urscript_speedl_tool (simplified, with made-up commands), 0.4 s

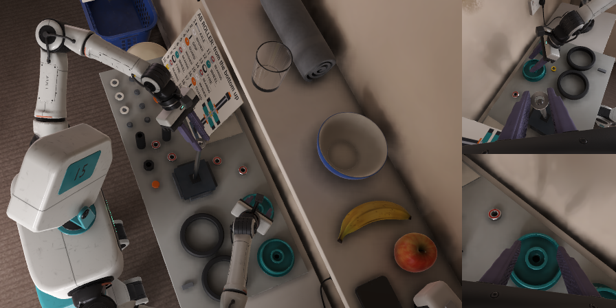R 292 1496 454, 34 79 51, 83 0 -55, 67. L 64 1223 564, 52 79 -33, -53 0 -85, 32. Base. Camera 1586, 12 91 39, 99 -13 0

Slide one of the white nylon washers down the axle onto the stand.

right: speedl(in_tool([0.000, 0.000, 0.000, 0.00, 0.00, 0.00]), a=5)
right: rq_move(121)
left: speedl(in_tool([-0.030, 0.000, 0.039, 0.00, 0.00, 0.00]), a=5)
left: rq_move(211)
set_base([0.000, 0.000, 0.000])
